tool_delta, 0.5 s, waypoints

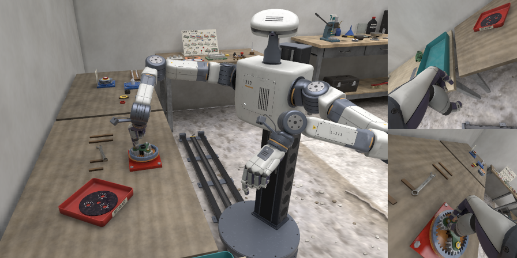R -264 626 1133, 0 100 0, -39 0 92, 0, tips 11 37 124, 16 57 126, 7 43 74, -10 40 66, -21 39 59. L 181 542 715, 0 100 0, 84 0 54, 32, tips 15 -14 124, 15 -79 126, 6 -43 74, -9 -40 66, -21 -39 60. Base. Camera 705, 0 44 90, 100 1 0

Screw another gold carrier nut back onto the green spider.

R502499503500500634500t512507499i501492498m500500500r500500500l500500500 L500498501500500500501t500501500i500500500m500500500r500500500l500500500 B500500500
